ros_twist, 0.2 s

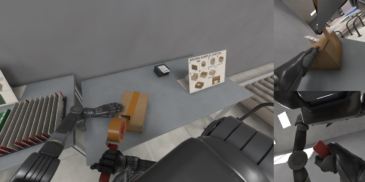R 218 51 223, 56 74 37, -37 -18 91, 0, tips 27 52 114, 21 44 89, 6 33 76, -8 26 73, -21 26 72. L 469 -104 47, -8 -44 -90, 18 88 -45, 29, tips 55 -104 74, 27 -143 97, 4 -154 102, -18 -145 97, -40 -123 85. Base. Head -32 46. Camera 58 -43 702, 59 -37 -72, -53 -85 0

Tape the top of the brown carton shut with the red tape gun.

right_twist: {linear: {x: -0.017, y: 0.013, z: -0.039}, angular: {x: 0.17, y: -0.02, z: -0.09}}
right_gripper: {position: 0.000}
right_thumb: {thumb_x: 0.000, thumb_y: 0.000, thumb_z: 0.000}
right_index: {index_x: 0.000, index_y: 0.000, index_z: 0.000}
right_middle: {middle_x: 0.000, middle_y: 0.000, middle_z: 0.000}
right_ring: {ring_x: 0.000, ring_y: 0.000, ring_z: 0.000}
right_little: {little_x: 0.000, little_y: 0.000, little_z: 0.000}
left_twist: {linear: {x: 0.000, y: 0.000, z: 0.000}, angular: {x: 0.00, y: 0.00, z: 0.00}}
left_gripper: {position: 0.015}
left_thumb: {thumb_x: 0.000, thumb_y: 0.000, thumb_z: 0.000}
left_index: {index_x: 0.004, index_y: -0.009, index_z: -0.009}
left_middle: {middle_x: 0.000, middle_y: 0.000, middle_z: 0.000}
left_ring: {ring_x: 0.000, ring_y: 0.000, ring_z: 0.000}
left_little: {little_x: 0.000, little_y: 0.000, little_z: 0.000}
cmd_vel: {linear: {x: 0.000, y: 0.000}, angular: {z: 0.00}}
head: {pan: 0.00, tilt: 0.00}
